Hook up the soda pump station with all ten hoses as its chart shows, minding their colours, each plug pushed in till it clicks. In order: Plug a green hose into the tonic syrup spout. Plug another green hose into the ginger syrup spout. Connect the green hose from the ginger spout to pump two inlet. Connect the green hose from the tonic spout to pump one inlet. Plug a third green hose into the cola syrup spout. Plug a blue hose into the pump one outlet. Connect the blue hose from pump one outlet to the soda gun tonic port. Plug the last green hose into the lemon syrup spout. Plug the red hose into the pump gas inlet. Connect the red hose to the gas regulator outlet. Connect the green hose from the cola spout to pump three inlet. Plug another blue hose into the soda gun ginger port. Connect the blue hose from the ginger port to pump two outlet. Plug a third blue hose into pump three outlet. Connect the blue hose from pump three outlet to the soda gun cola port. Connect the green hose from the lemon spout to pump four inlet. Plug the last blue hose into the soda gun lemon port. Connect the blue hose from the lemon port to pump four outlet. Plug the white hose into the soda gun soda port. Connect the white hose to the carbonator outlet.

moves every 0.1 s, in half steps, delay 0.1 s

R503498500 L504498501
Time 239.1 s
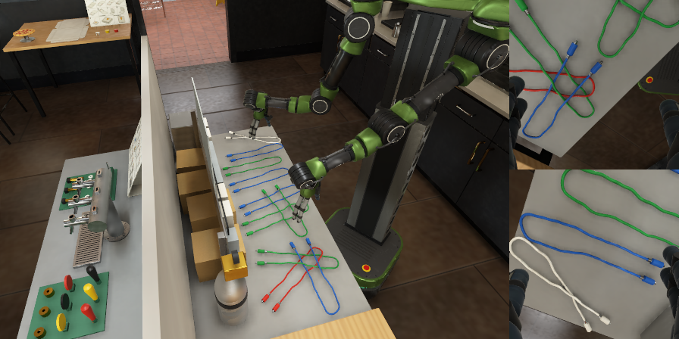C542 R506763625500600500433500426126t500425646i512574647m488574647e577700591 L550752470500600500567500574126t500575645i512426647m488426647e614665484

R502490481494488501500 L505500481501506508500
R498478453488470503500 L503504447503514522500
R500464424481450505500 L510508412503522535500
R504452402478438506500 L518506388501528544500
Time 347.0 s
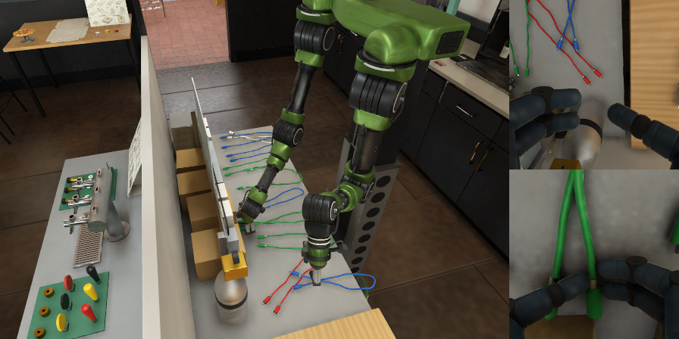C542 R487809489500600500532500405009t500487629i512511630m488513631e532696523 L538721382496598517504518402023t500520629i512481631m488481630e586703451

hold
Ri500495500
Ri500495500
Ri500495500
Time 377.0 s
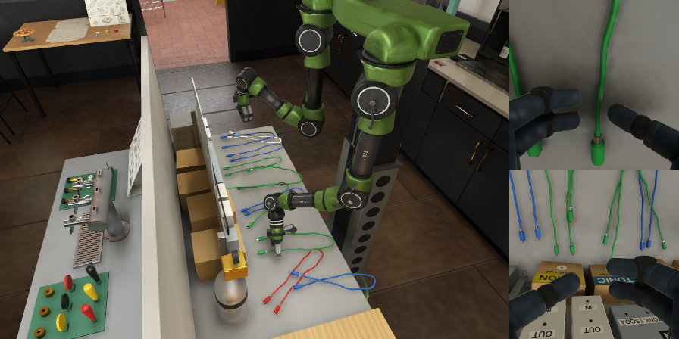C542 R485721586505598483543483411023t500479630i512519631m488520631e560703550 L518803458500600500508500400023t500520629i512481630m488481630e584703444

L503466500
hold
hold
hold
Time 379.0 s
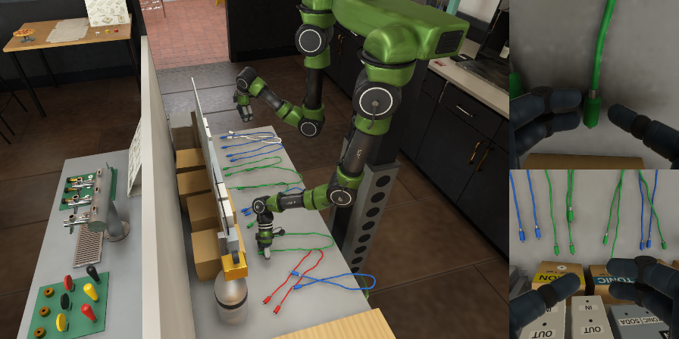C542 R485721586505598483543483411023t500479630i512519631m488520631e561703550 L505807454492600499519500402023t500520629i512481630m488481630e573703448

L503516500
L503508500
hold
Lt500497501i500504500m500504500
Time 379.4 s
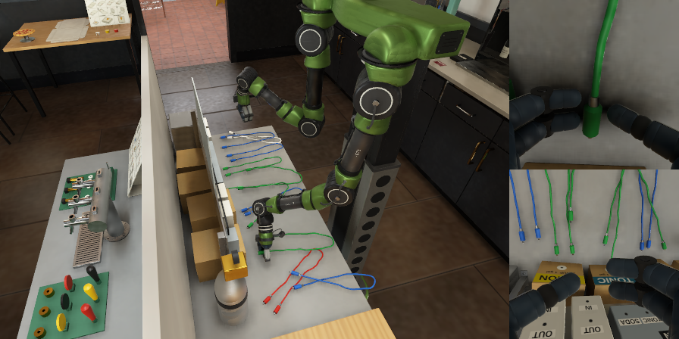C542 R485721586505598483543483411023t500479630i512519631m488520631e561703550 L505809455492600499519500402022t500520628i512481630m488481630e571703449

Lm500505500
Lt500497501i500504500
Lt500497501i500504500m500505500
Lt500497502i500504501m500505501
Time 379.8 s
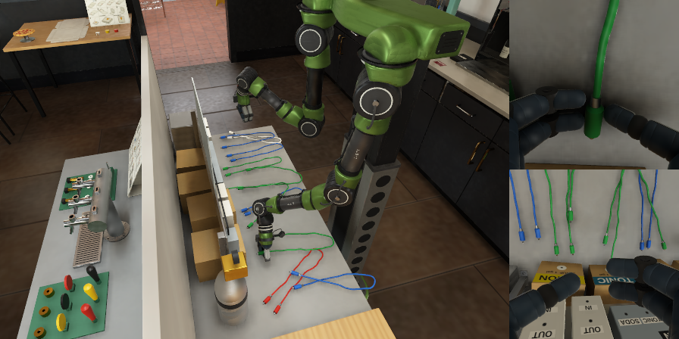C542 R485721586505598483543483411023t500479630i512519631m488520631e561703550 L505809454493600499519500402015t500517628i512485630m488485630e571703449

Lt500502502i500504501m500500501
Li500504501m500499500
Li500505500m500499499
Lt500494497i500504498m500507496
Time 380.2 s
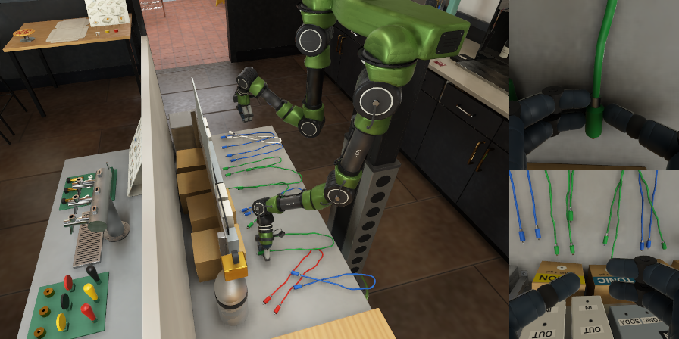C542 R485721586505598483543483411023t500479630i512519631m488520631e561703550 L505809455492600499519500402012t500517628i512490630m488485631e571703449

Lt500486492i500508495m500513493
Lt500481487i500511492m500516491
Lt500483489i500512493
Lm500515492
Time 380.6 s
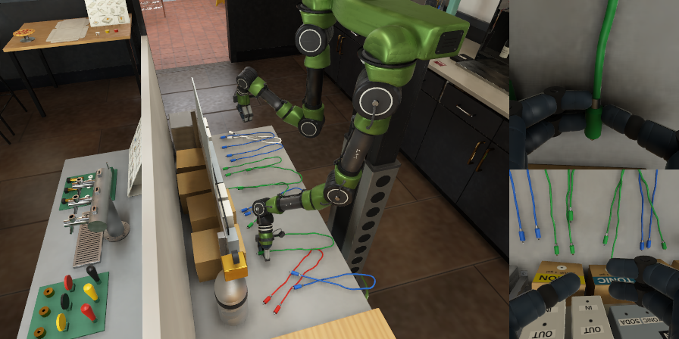C542 R485721586505598483543483411023t500479630i512519631m488520631e560703550 L505809455493600499519500402008t500514626i512490629m488487630e571703449

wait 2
L501494498
L501484498
L501476498
L502468501
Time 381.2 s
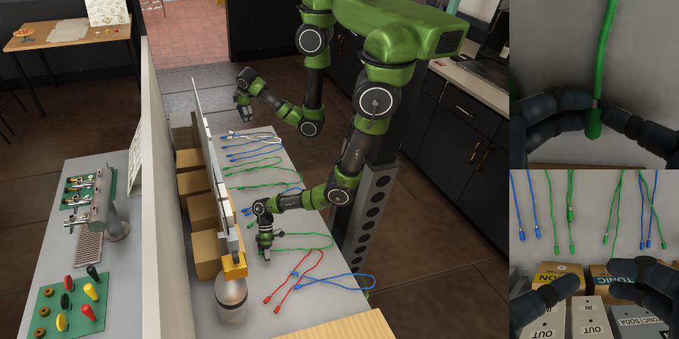C542 R485721586505598483543483411023t500479630i512519631m488520631e560703550 L504808455492600499519501402007t500513626i512490629m488487630e573703448

L495456506501500498500
L484446508501498496500
L472460504
L464484498501498496500
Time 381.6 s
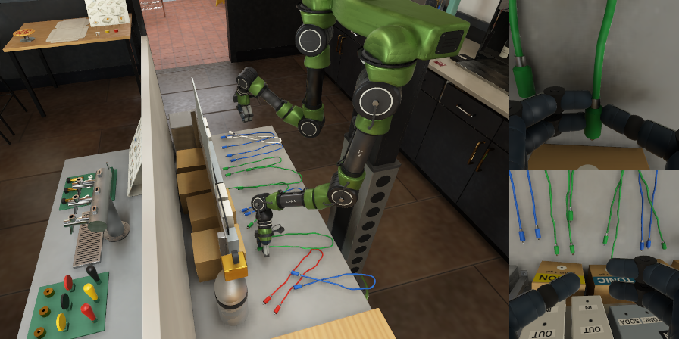C542 R486721586505598483543483411023t500479630i512519631m488520631e561703550 L503800456494600499520501402007t500513626i512490629m488487630e574703448

L462500494
L468506493
L481504495
hold
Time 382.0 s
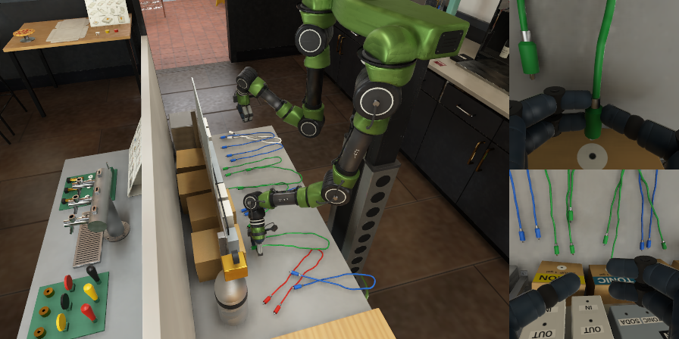C542 R485721586505598483543483411023t500479630i512519631m488520631e561703550 L496800455496600500520501402007t500513626i512490629m488487630e567702449

hold
hold
hold
L491498495
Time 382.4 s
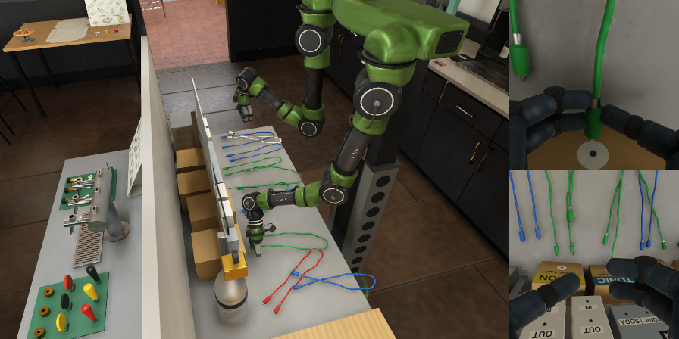C542 R485721586505598483543483411023t500479630i512519631m488520631e561703550 L496800455495600500520501402007t500513626i512490629m488487630e567702449

L482498491497500500500
L479498491
L483498492
L481498495
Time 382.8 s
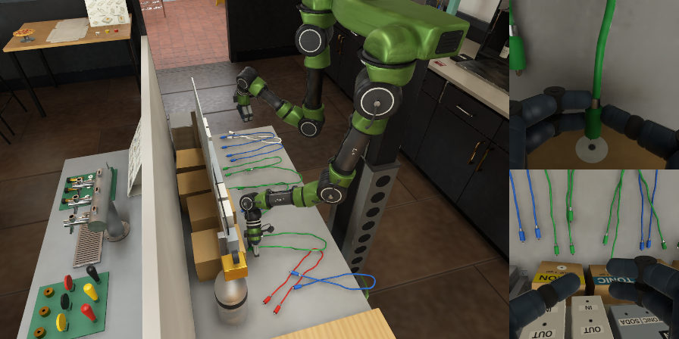C542 R485721586505598483543483411023t500479630i512519631m488520631e561703550 L493800453495600499520500402007t500513626i512490629m488487630e564702450

L475498493
L470498492
L466496492
L469496494
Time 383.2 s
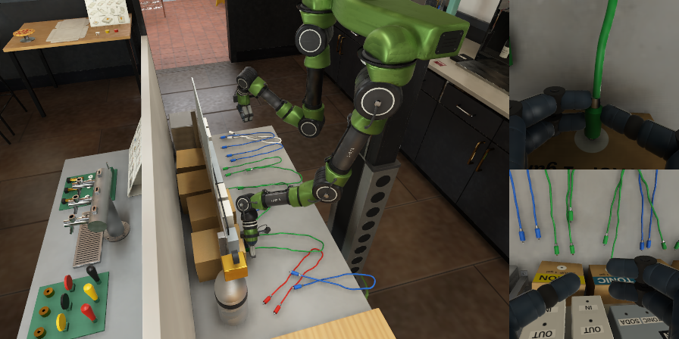C542 R486721586505598483543483411023t500479630i512519631m488520631e561703550 L490800452496600499520499402007t500513626i512490629m488487630e560701451

hold
hold
hold
L482494497
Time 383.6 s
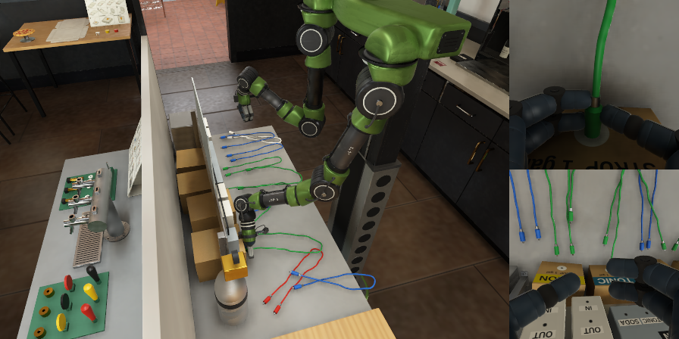C542 R486721586505598483543483411023t500479630i512519631m488520631e561703550 L488800452496600498520499402007t500513626i512490630m488487630e558700451

hold
L490496497
L497498498502500501500m500516491
L498498499t500490494i500508495m500511494
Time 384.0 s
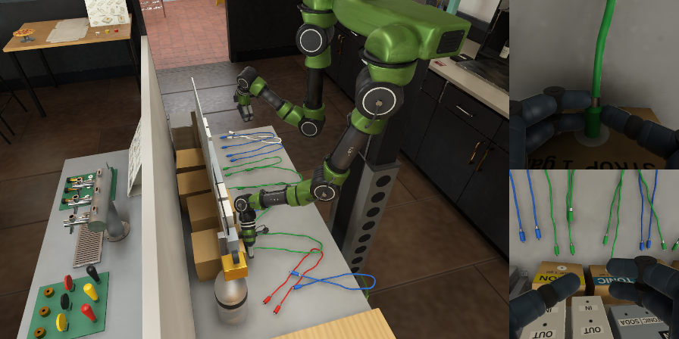C542 R486721586505598483543483411023t500479630i512519631m488520631e561703550 L488800452495600498520499402007t500513626i512490630m488487630e559701451

Lt500499500i500499499m500501498
Lt500506503i500492501m500495500
Lt500508503i500491501m500494500
Lt500508503i500492501m500495500
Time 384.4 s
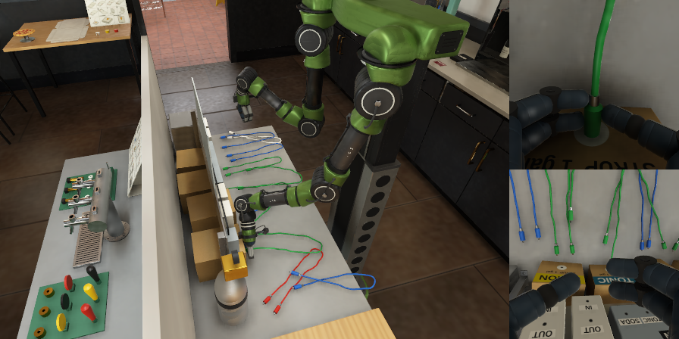C542 R485721586505598483543483411023t500479630i512519631m488520631e560703550 L488800452495600499520500402017t500518629i512484630m488483630e559701451

Lt500504501i500497500
L503500500t500501500m500499500
Lt500499500
hold
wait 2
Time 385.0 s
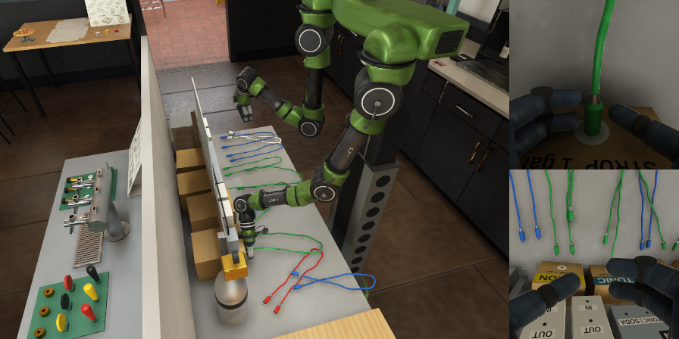C542 R485721586505598483543483411023t500479630i512519631m488520631e561703550 L488800452495600499520500402023t500521630i512480631m488480630e559701451

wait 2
L503496500
L503480500
L507462500
L531448509
L559444522
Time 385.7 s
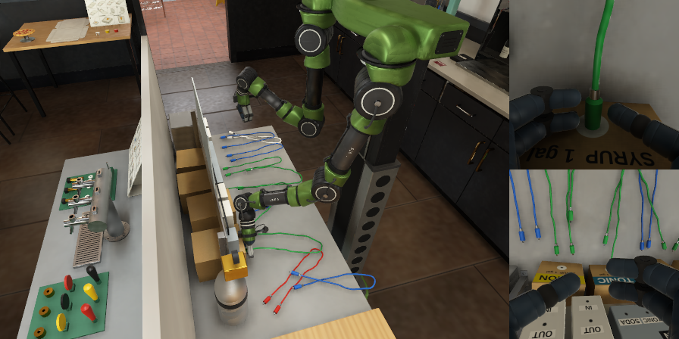C542 R485721586505598483543483411023t500479630i512519631m488520631e561703550 L488796452495600499520500402023t500521630i512480631m488480630e564702450

L560456556500504503500
L540474592499508504500
L513500614500512507500
L498522614500512507500
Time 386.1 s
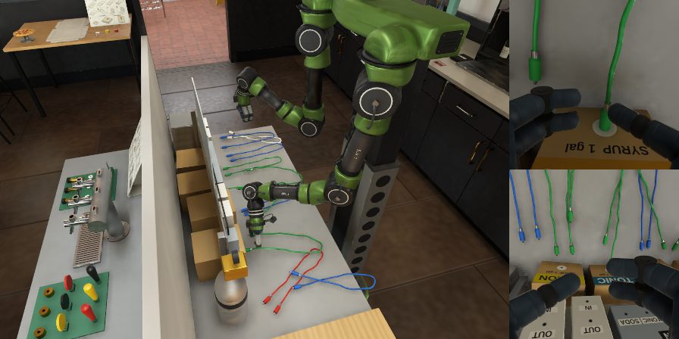C542 R486721586505598483543483411023t500479630i512519631m488520631e561703550 L496789461494600499518500402023t500521630i512480631m488480630e572703449

L492546590500512507500
L496560558501508506500
L500546526502506504500
L504522508
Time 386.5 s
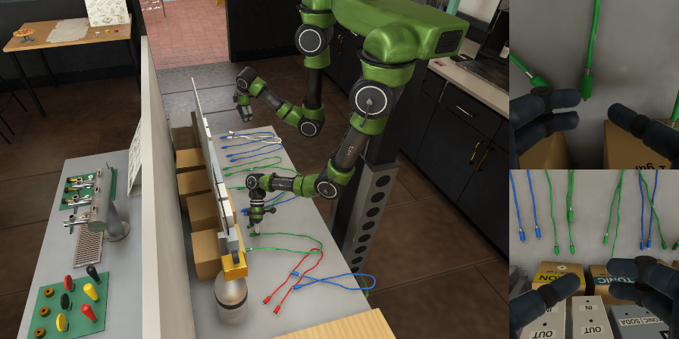C542 R485721586505598483543483411023t500479630i512519631m488520631e561703550 L495797478489599498511499401023t500521630i512480631m488480630e563701456

hold
hold
hold
L500518500
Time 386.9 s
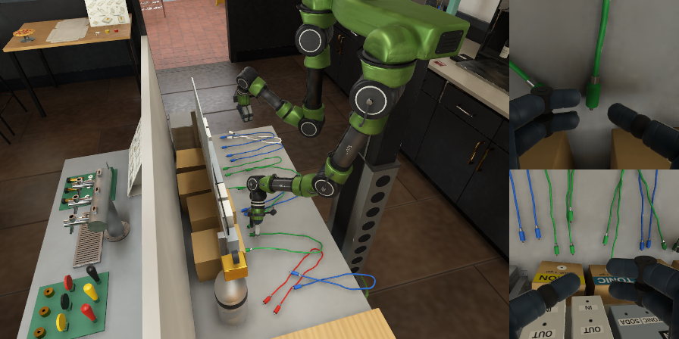C542 R486721586505598483543483411023t500479630i512519631m488520631e561703550 L495799479488599499510500400023t500521630i512480631m488480630e563701456

L500536500
L501544498498502499500
L501538498
L503532500
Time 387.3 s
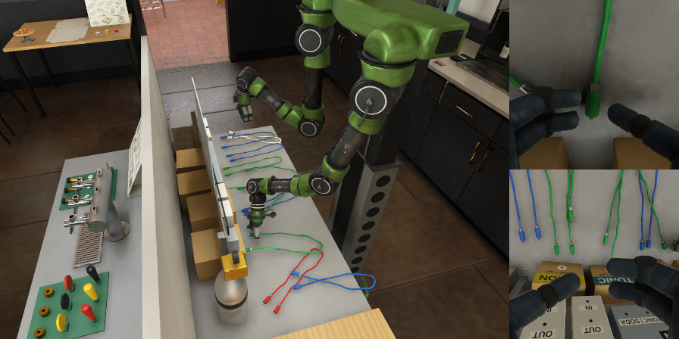C542 R485721586505598483543483411023t500479630i512519631m488520631e561703550 L495805479489599499509500400023t500521630i512480631m488480630e559700460

L503526500
L503516500
hold
hold
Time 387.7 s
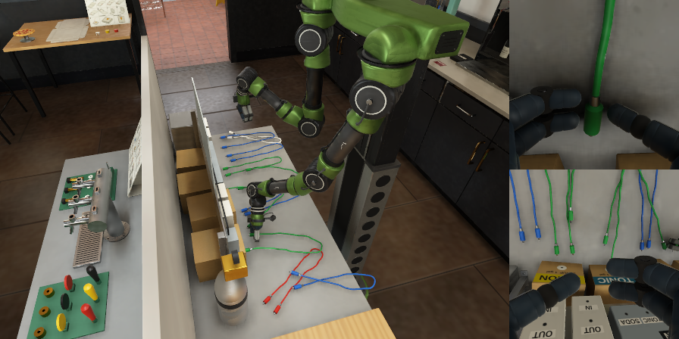C542 R485721586505598483543483411023t500479630i512519631m488520631e561703550 L495809479489599498509499400023t500520629i512481630m488480630e556698462

Lt500496500i500505500m500505500
hold
Lm500505500
Lt500496501i500504501m500505500
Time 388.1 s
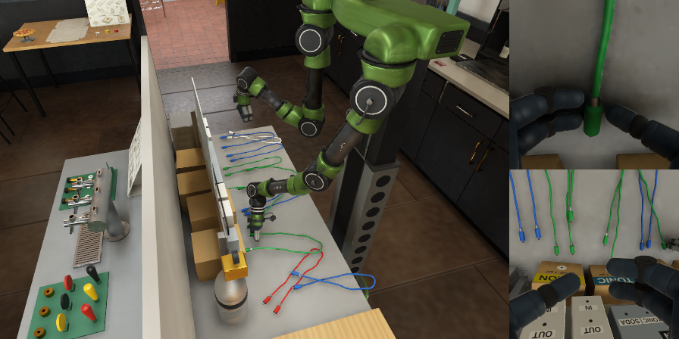C542 R485721586505598483543483411023t500479630i512519631m488520631e561703550 L495809479489599498509499400016t500517628i512485630m488484631e555698462

Li500504501m500505500
Lt500501501i500504501m500499500
Li500505501m500499500
Lt500494497i500504498m500506497
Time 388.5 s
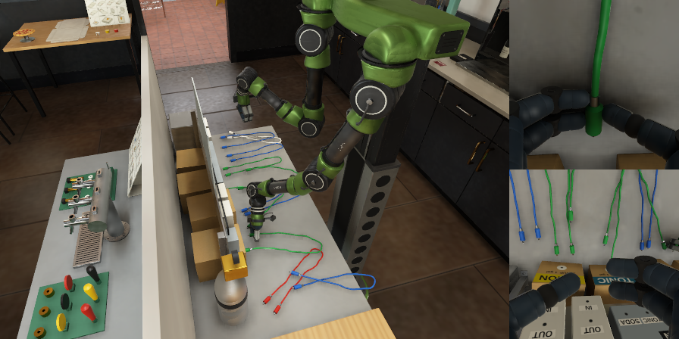C542 R485721586505598483543483411023t500479630i512519631m488520631e561703550 L495809479489599498509499400011t500515629i512488630m488486631e555698462

Lt500486492i500508495m500513494
Lt500480486i500512492m500516491
Lt500482487
L502502497t500483489
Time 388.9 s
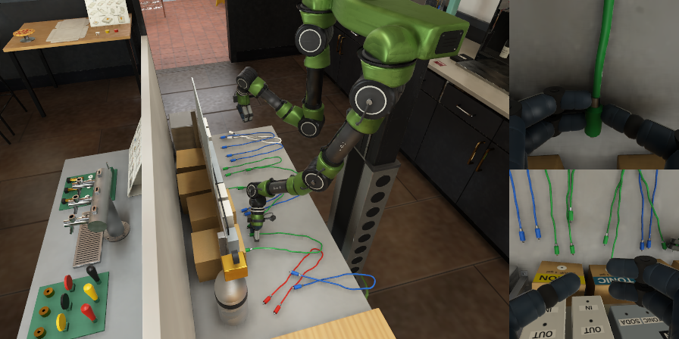C542 R485721586505598483543483411023t500479630i512519631m488520631e561703550 L495809479489599498509499400008t500513627i512490629m488487630e555698462

hold
hold
L502492497
L502484497
L502472497
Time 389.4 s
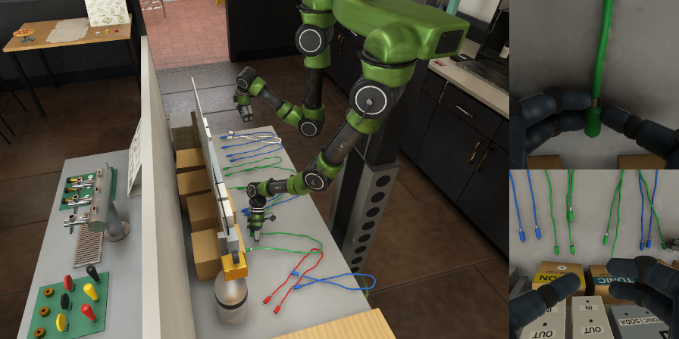C542 R485721586505598483543483411023t500479630i512519631m488520631e560703550 L495809479489599498509499400007t500513627i512490629m488487630e556699461

L504462498
L501434498500496500500
L500406497501492498500
L497386498501490498500
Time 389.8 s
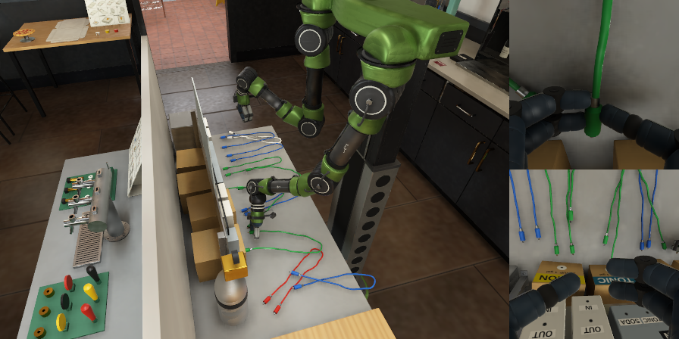C542 R485721586505598483543483411023t500479630i512519631m488520631e561703550 L495800479489599498510499401007t500513627i512490629m488487630e563701456

L497380498501490498500
L495378496501490498500
L491378495501490498500
L480380493502494501500
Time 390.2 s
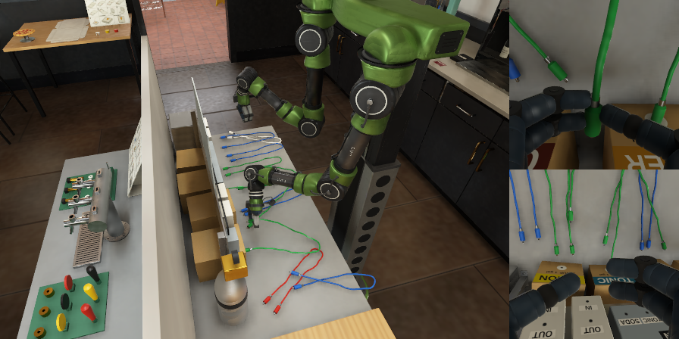C542 R485721586505598483543483411023t500479630i512519631m488520631e561703550 L494779478490599499516500401007t500513627i512490629m488487630e569702453

L470390490502496504500
L457424487
L450460487498496499500
L454490487498494496500
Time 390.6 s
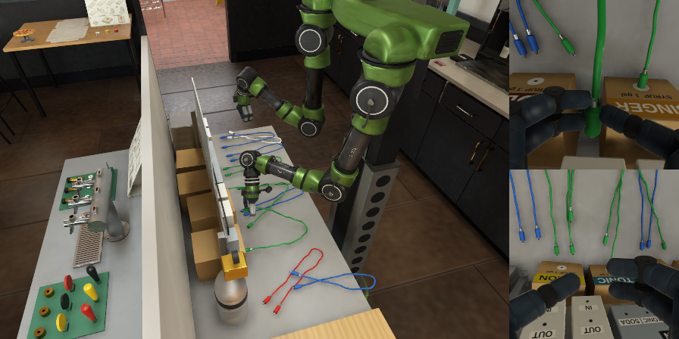C542 R485721586505598483543483411023t500479630i512519631m488520631e561703550 L488761477488599500519502402007t500513627i512490630m488487630e566702453

L462500491498494493500
L478502493498496496500
hold
hold
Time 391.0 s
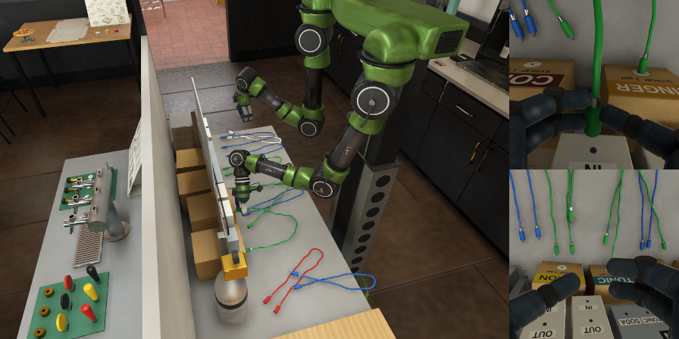C542 R485721586505598483543483411023t500479630i512519631m488520631e561703550 L481761475491600498522500402007t500513627i512490630m488487630e560700455

hold
hold
hold
hold
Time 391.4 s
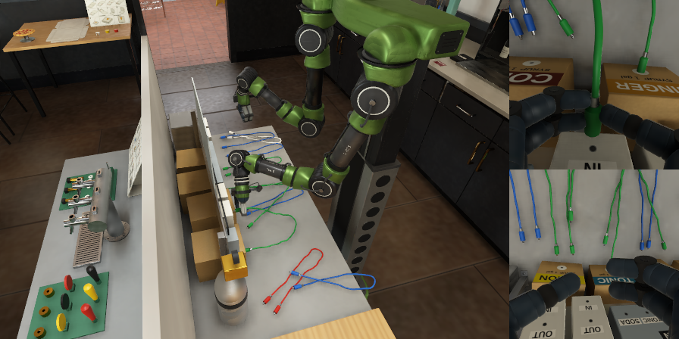C542 R485721586505598483543483411023t500479630i512519631m488520631e561703550 L481761475491600498522500402007t500513627i512490630m488487630e560700455

L492500494500502500500
L485500491
L482500491
L485500493
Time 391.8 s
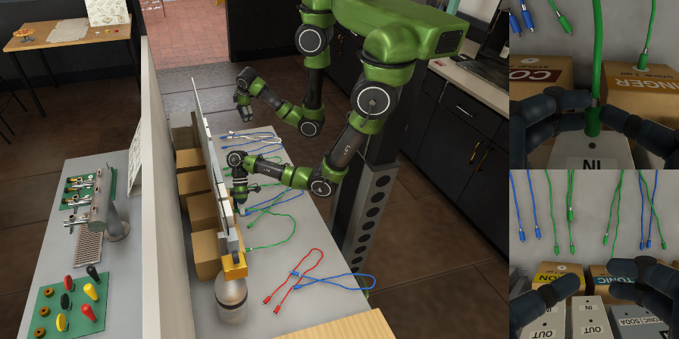C542 R485721586505598483543483411023t500479630i512519631m488520631e561703550 L479762474491600498521500402007t500513627i512490630m488487630e558700456

L485498493
L482498494
L480498493
L478498493
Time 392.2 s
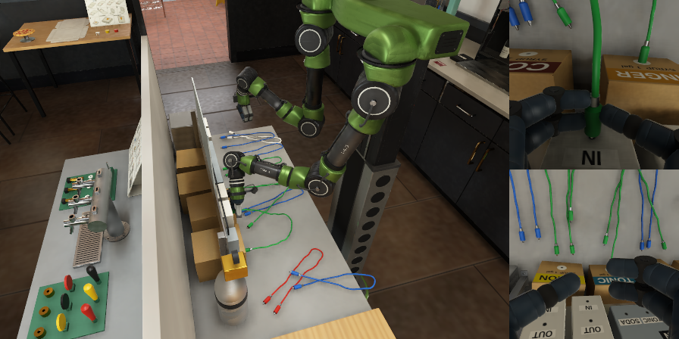C542 R485721586505598483543483411023t500479630i512519631m488520631e561703550 L476762473492600498521500402007t500513627i512489630m488487630e556699456

L473498492
L470496492
L470496492502500501500
hold
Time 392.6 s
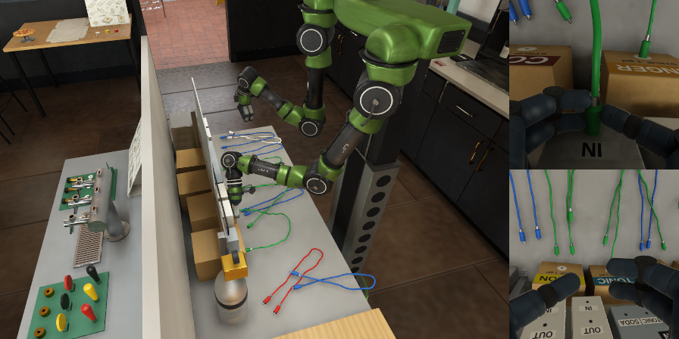C542 R486721586504598483543483411023t500479630i512519631m488520631e561703550 L474762472492600498521500402007t500512627i512489630m488487630e554698457

hold
hold
R496524472502498501500 L490498497
R497548445503494502500 L497500498i500513492
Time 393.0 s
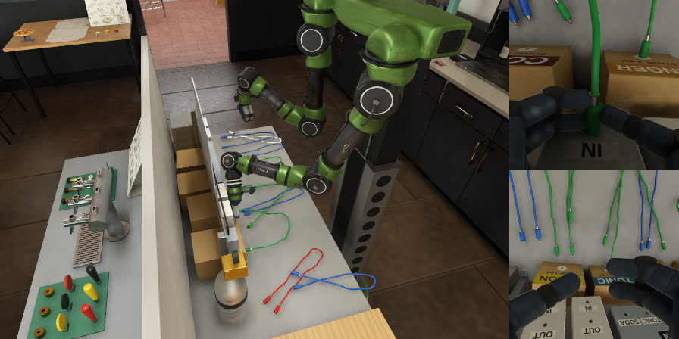C542 R486721586504598483543483411023t500479630i512519631m488520631e561703550 L474762472492600498521500402007t500512627i512489630m488487630e553698457

R498570418502490504500 L497500498t500489493i500508495m500511494
R501580407504488505500 L497500498t500499499i500499499m500501498
R503586401504488505500 Lt500507502i500493500m500495500
R504588402504488505500 Lt500508503i500492501m500494500
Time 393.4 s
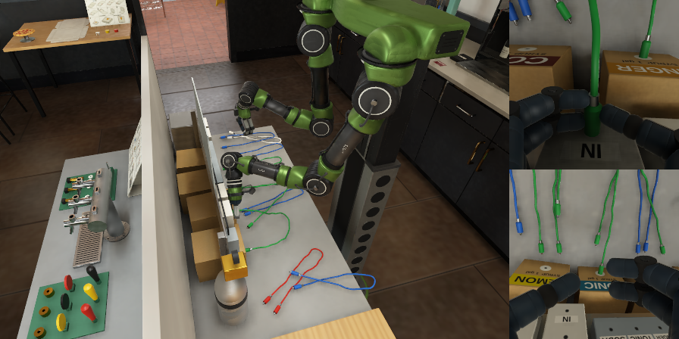C542 R486736570503599486550486414023t500479630i512519631m488520631e575701549 L474762472491600498521500402011t500514627i512487630m488485630e554699457

R504588402502488507500 Lt500508503i500492501m500495501
R504588402502488507500 Lt500504502i500496501
R504586402502488507500 Lt500501500i500499500m500499500
R506586401502488507500 L506496499
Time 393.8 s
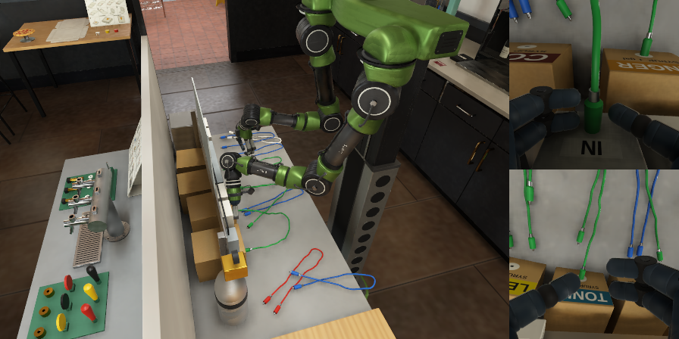C542 R486752553501599489556490418023t500479630i512519631m488520631e581700556 L473762472492600498521500402024t500521630i512480631m488480631e554699457

R506586401501488506500 L504482501i500501500
R503588401501488506500 L507464500t500499500
R503588401500488507500 L534448506502506507500
R503588401500488507500 L565444504505512514500
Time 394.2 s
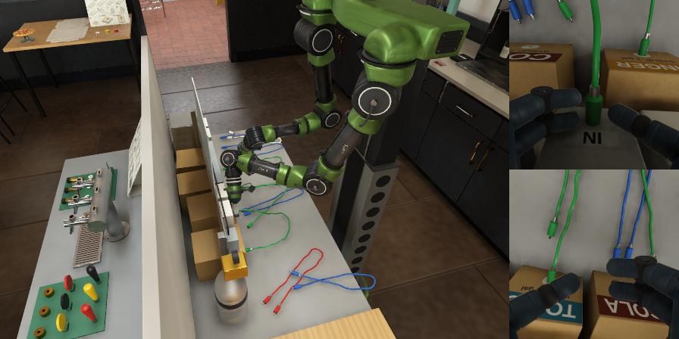C542 R487768535498600490563494422023t500479630i512519631m488520631e577700562 L475757473490600499520501402023t500520630i512481631m488480630e556699456

R504586402501488506500 L584446479506514515500
R504586402502488507500 L588452444505512509500
R503588404502488507500 L579458414
R502592408501488506500 L569462397502502497500
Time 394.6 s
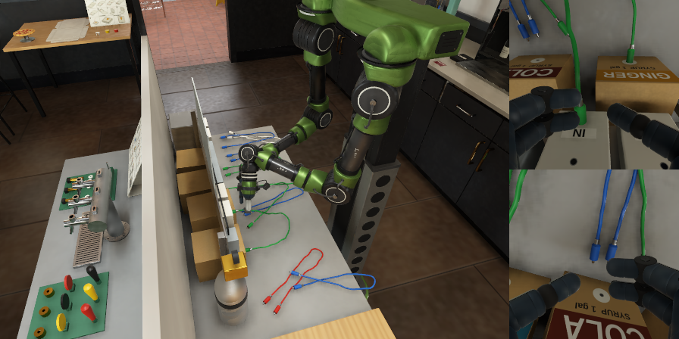C542 R488784518495600492569498427023t500479630i512519631m488520631e566702562 L490748466484599503512505401022t500520630i512481631m488480630e575703448

R502594418501488506500 L563466392502500491500
R502588431499490504500 L561466391501498488500
R506570446499492504500 L560466392503498487500
R508548460499496502500 L563466392503498490500
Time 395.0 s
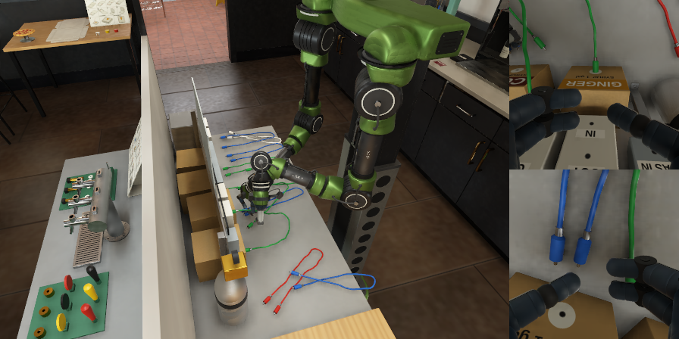C542 R488799506493599492573500431023t500479630i512519631m488520631e558703556 L499742449488599505513506401022t500520630i512481631m488480630e585703444

R511526460 L563466392503500492500
R513510454 L564466390504502495500
R514502453 L563466392504504498500
R512498459 L561466391504506498500
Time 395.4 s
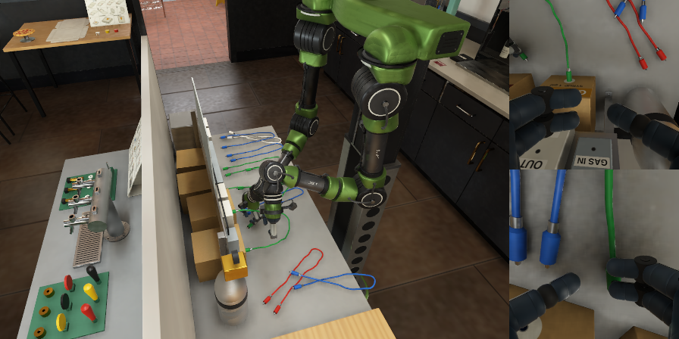C542 R490804497492599492574500432023t500479630i512519631m488520631e552703548 L512735427493599509513510401022t500520630i512481631m488480630e597702446

R507498475 L561466391504506498500
L561466391504506498500
L563466392503504500500
L563464392503504500500
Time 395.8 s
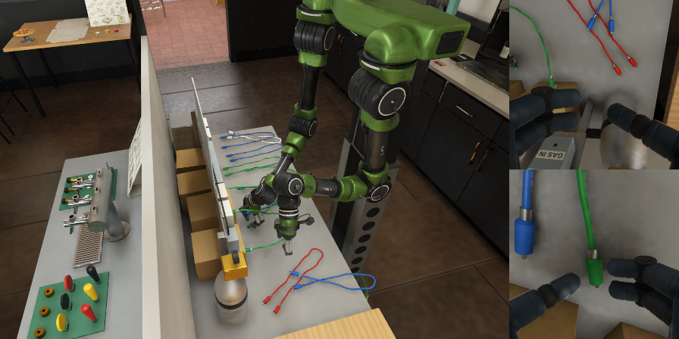C542 R491803494492599492574500432023t500479630i512519631m488520631e551703547 L522730410494599513509514401022t500520630i512481631m488480630e599702451

L561464391503506500500
L560466392504506498500
L554470403
L545474419501504498500
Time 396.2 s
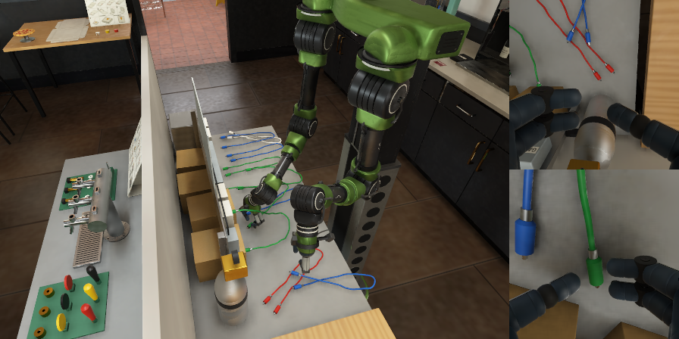C542 R491803494492599492574500432023t500479630i512519631m488520631e551703547 L534723389495598517506517402022t500520630i512481631m488480630e589703454

L529484449
L515492477
hold
hold
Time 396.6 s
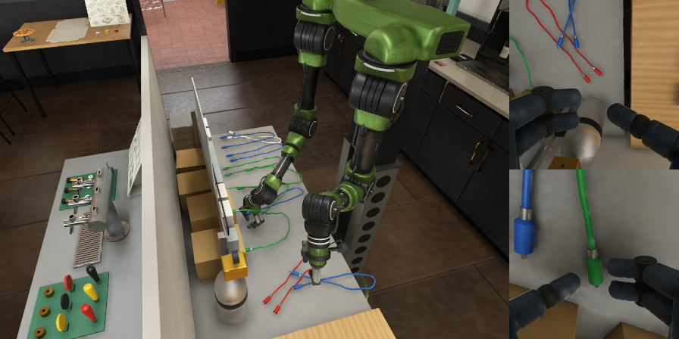C542 R491803494492599492574500432023t500479630i512519631m488520631e551703547 L538722382495598517505517402022t500520630i512481631m488480630e586703451

hold
hold
hold
hold
L502498504
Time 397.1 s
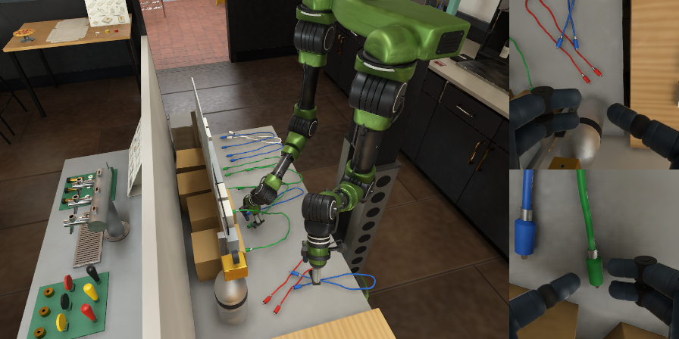C542 R491803494492599492574500432023t500479630i512519631m488520631e551703547 L538722382495598517505517402022t500520630i512481631m488480630e586703451

hold
hold
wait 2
R504510501500498500500
R506520502500496500500
